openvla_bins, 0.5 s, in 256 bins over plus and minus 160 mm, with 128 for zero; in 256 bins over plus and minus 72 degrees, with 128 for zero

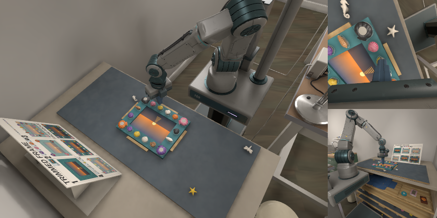R -19 -36 994, 4 58 81, 84 -46 29, 0. Base. Camera 864, -4 -58 -82

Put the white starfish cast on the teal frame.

122 88 163 128 132 134 106 128 128 128
